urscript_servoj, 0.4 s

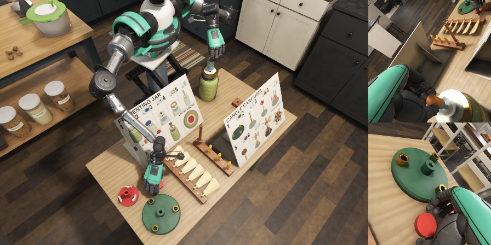R joints 92 78 -122 80 -130 54 -77, 435 -623 17, 0 -1 -100, 28 -96 1, 53, tips 15 13 124, 21 80 126, 4 81 125, -12 81 122, -28 83 109. L joints 66 33 -51 135 59 -94 38, 356 -4 290, 2 0 -100, -71 70 -2, 11, tips 15 -34 124, 21 -62 126, 4 -60 126, -12 -54 121, -27 -56 109. Torso joints 279. Base. Camera 729 -860 1040, -30 48 -82, 85 53 -1
servoj([1.5997, 1.3557, -2.1344, 1.4043, -2.2756, 0.9475, -1.3455]) # right
rq_move(115) # right
set_thumb([0.015, 0.013, 0.124]) # right
set_index([0.021, 0.080, 0.126]) # right
set_middle([0.004, 0.081, 0.125]) # right
set_ring([-0.012, 0.081, 0.122]) # right
set_little([-0.028, 0.083, 0.109]) # right
servoj([1.1505, 0.5750, -0.8900, 2.3500, 1.0296, -1.6426, 0.6670]) # left
rq_move(224) # left
set_thumb([0.015, -0.034, 0.124]) # left
set_index([0.021, -0.062, 0.126]) # left
set_middle([0.004, -0.060, 0.126]) # left
set_ring([-0.012, -0.054, 0.121]) # left
set_little([-0.027, -0.056, 0.109]) # left
set_torso([0.279])
set_base([0.000, 0.000, 0.0000])

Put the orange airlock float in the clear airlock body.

servoj([1.5893, 1.3465, -2.1364, 1.3932, -2.2758, 0.9372, -1.3375]) # right
rq_move(151) # right
set_thumb([0.016, 0.018, 0.124]) # right
set_index([0.021, 0.076, 0.125]) # right
set_middle([0.004, 0.079, 0.125]) # right
set_ring([-0.012, 0.073, 0.122]) # right
set_little([-0.027, 0.075, 0.109]) # right
servoj([1.1510, 0.5736, -0.8914, 2.3482, 1.0284, -1.6422, 0.6667]) # left
rq_move(219) # left
set_thumb([0.015, -0.033, 0.124]) # left
set_index([0.021, -0.063, 0.126]) # left
set_middle([0.004, -0.061, 0.126]) # left
set_ring([-0.012, -0.056, 0.121]) # left
set_little([-0.027, -0.058, 0.109]) # left
set_base([0.000, 0.000, 0.0005])
